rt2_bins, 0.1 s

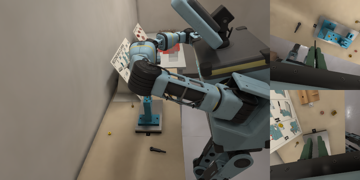R 367 -409 221, 0 0 -100, -100 0 0, 16. L 355 -37 329, -2 0 -100, 14 -99 0, 5. Base. Camera 243 841 851, 18 -84 -52, -98 -15 -11

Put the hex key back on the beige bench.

0 128 128 128 128 128 128 219 128 128 128 128 128 128 254 122 140 128
